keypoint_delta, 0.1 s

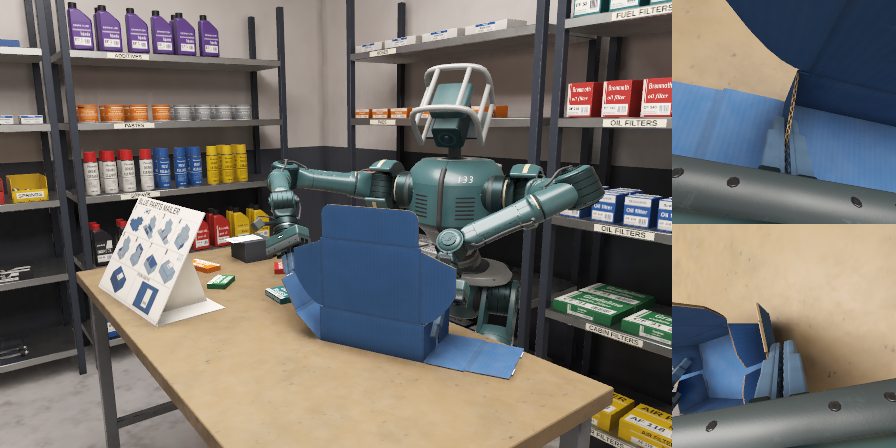R -112 390 1248, 14 81 -56, -78 44 45, 3. L 195 454 1060, -31 77 -56, -87 1 49, 2. Base. Camera 1303, 0 20 98, 100 1 0

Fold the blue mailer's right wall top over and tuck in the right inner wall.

R516487484518495490452520528 L499507500503496493495496498 B500500500
